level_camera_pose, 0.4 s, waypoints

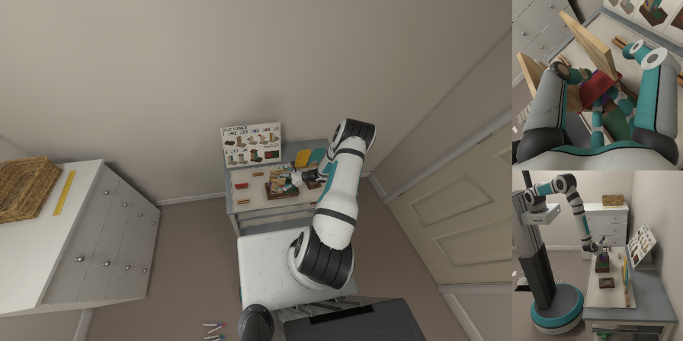R 154 903 564, -78 58 23, 61 79 7, 31, tips 0 -28 145, 64 -21 147, 13 18 147, -13 17 147, -63 -21 147. Base. Camera 1050, 0 82 58, 100 0 0
R538726391422558523561579507031t500500500i500500500m500500500r500500500l500500500 B500500500

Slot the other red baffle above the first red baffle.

R540725391422558523561579507031t500497501m499499500
